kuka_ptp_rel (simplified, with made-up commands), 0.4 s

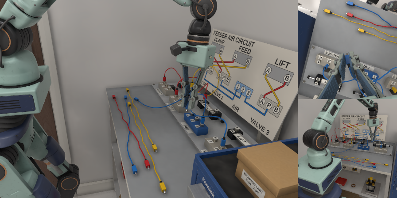R joints 15 41 -5 80 -2 62 -54, 559 -203 193, -8 -6 -99, -58 82 -1, 12. Torso joints 401. Base. Camera 272 -794 504, 23 87 -43, 97 -25 2

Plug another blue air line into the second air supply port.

PTP_REL {A1 -0.12, A2 -6.89, A3 1.95, A4 10.72, A5 11.81, A6 -15.76, A7 12.40}
GRIP(0.0)
